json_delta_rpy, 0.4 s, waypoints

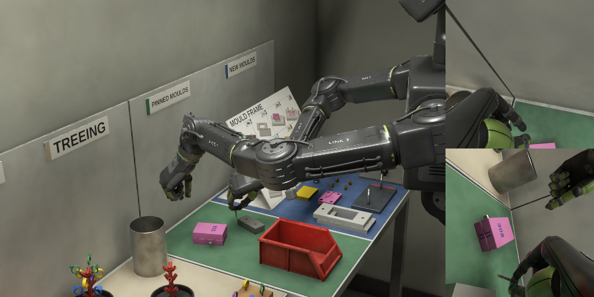R 545 -76 65, 39 -31 -86, 82 54 18, 0, tips 15 36 124, 17 57 125, 7 45 63, -10 42 56, -22 42 51. L 657 38 146, -15 -38 -91, -89 -35 29, 0, tips 15 -37 125, 16 -56 126, 6 -43 74, -10 -40 66, -21 -39 59. Base. Camera 125 1388 847, 27 -89 -37, -96 -28 -4

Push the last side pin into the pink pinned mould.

{"right": {"position": {"x": 12.6, "y": 5.3, "z": -5.8}, "rotation": {"roll": 14.0, "pitch": 8.0, "yaw": -6.2}, "thumb": {"thumb_x": 1.1, "thumb_y": 10.3, "thumb_z": -3.5}, "index": {"index_x": 1.6, "index_y": -11.0, "index_z": -3.9}, "middle": {"middle_x": 0.0, "middle_y": 0.1, "middle_z": 0.0}, "ring": {"ring_x": -0.2, "ring_y": 0.2, "ring_z": -0.2}, "little": {"little_x": 0.5, "little_y": 0.0, "little_z": -0.1}}, "left": {"position": {"x": -0.3, "y": -0.2, "z": 0.4}, "thumb": {"thumb_x": -0.5, "thumb_y": 0.2, "thumb_z": 0.4}, "index": {"index_x": -0.7, "index_y": 0.2, "index_z": 0.2}, "middle": {"middle_x": 0.0, "middle_y": 0.0, "middle_z": 0.3}, "ring": {"ring_x": -0.1, "ring_y": 0.0, "ring_z": 0.1}, "little": {"little_x": 0.2, "little_y": 0.0, "little_z": 0.1}}, "base": {"forward": 0.0, "left": 0.2, "turn_left": 0.0}}
